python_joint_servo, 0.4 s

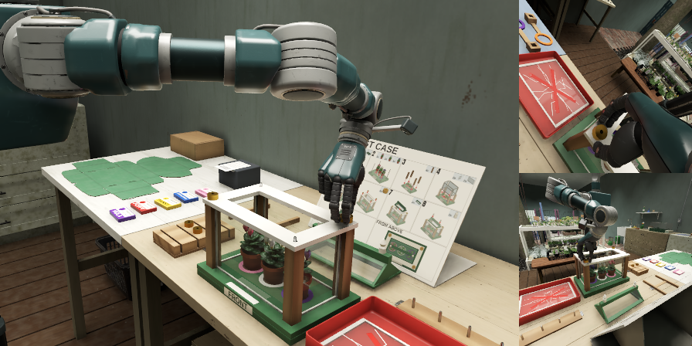R joints 91 39 -112 65 -78 107 3, 533 -313 215, 1 0 -100, -93 -36 -1, 31, tips 15 24 124, 24 69 125, 6 70 126, -10 42 60, -22 39 56. Torso joints 863. Base. Camera -139 -849 565, 61 73 -30, 77 -64 1
arm.servo_j([1.580, 0.684, -1.959, 1.139, -1.366, 1.864, 0.054])
arm.gripper.move(0.031)
arm.move_thumb(0.015, 0.024, 0.124)
arm.move_index(0.024, 0.069, 0.125)
arm.move_middle(0.006, 0.070, 0.126)
arm.move_ring(-0.010, 0.042, 0.060)
arm.move_little(-0.022, 0.039, 0.056)
torso.move(0.863)
base.move(0.000, 0.000, 0.000)

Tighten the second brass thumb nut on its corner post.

arm.servo_j([1.708, 0.771, -2.107, 1.569, -1.789, 1.695, -0.490])
arm.move_ring(-0.010, 0.040, 0.065)
arm.move_little(-0.021, 0.039, 0.058)
torso.move(0.861)
